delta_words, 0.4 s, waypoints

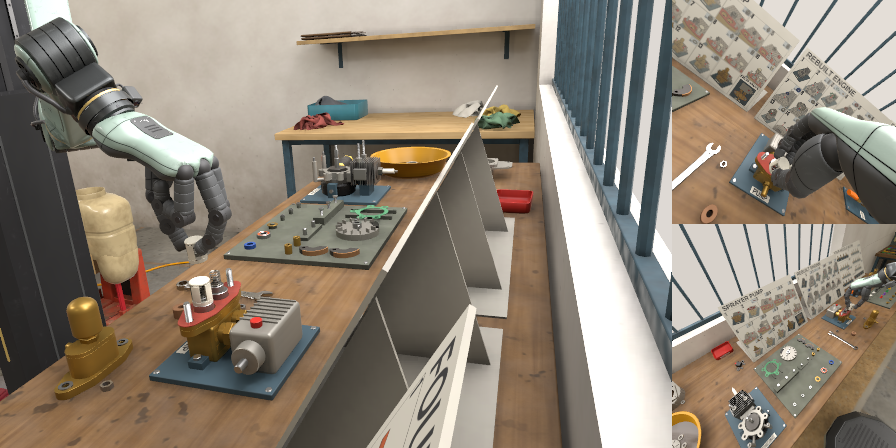R -194 220 632, 4 100 -1, 95 -4 -32, 16, tips 20 39 148, 31 72 149, 8 75 149, -13 51 68. Base. Camera 363, -2 32 95, 100 7 0

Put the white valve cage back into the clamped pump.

R right 25 near 21 tipaway 0 close 15t501509498i499496499m500496499r500500500 B500500500
